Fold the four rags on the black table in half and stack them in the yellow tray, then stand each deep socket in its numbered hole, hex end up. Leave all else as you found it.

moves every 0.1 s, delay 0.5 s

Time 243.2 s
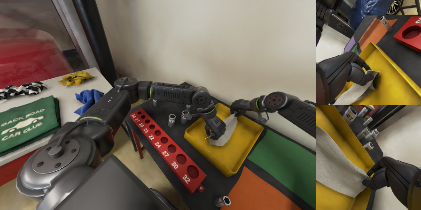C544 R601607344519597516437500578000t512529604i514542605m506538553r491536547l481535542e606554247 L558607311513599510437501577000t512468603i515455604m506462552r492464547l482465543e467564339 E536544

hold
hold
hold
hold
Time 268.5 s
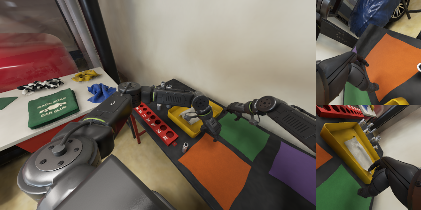C544 R602616348520597516437500578037t513505604i512573605m506537562r491534555l482533550e601560251 L561617317514598510437501577037t512495605i513427605m505464562r492466555l482468550e469569337 E536544

L499499499
R499499498
hold
hold
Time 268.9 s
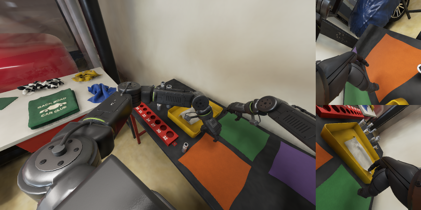C544 R602616348520597516437500578037t513505604i512573605m506537562r491534555l482533550e601560252 L561617318514598511437501577037t512495605i513427605m505464562r492466555l482468550e468569338 E536544

R500501494 L500501494
R500502489 L500503489
R501505482 L501505481
R502507475 L501507474
R502510469 L502509466
R502512463 L502512460
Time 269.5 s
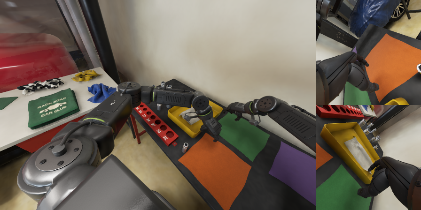C544 R602616348520597516437500578037t513505604i512573605m506537562r491534555l482533550e602560252 L561617317514598511437501577037t512495605i513427605m505464562r492466555l482468550e468569338 E536544

R502514460 L502513457
R503515458 L502513456
R503514458e517500466 L501513455
R503514458e515499467 L501513455
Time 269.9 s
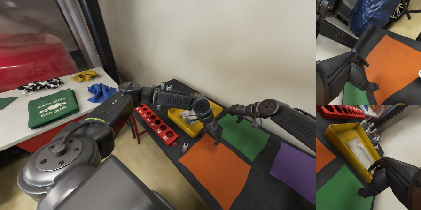C544 R602617344520597516437500578037t513505604i512573605m506537562r491534555l482533550e605560247 L561618313514598511437501577037t512495605i513427605m505464562r492466555l482468550e469570337 E536544

R503514458 L501513455
R502515458 L502513455
R502514459 L502513455
R502515459 L502514455e522512489
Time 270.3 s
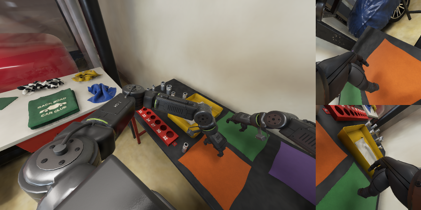C544 R603621334520597517437500578037t513505604i512573605m506537562r491534555l482533550e612560237 L562622303514598511437500577037t512495605i513427605m505464562r492466555l482468550e472572336 E536544

R502517460 L501515456
R502520460 L501519458
R502525462500500500500 L501523461
R502528466 L501527465
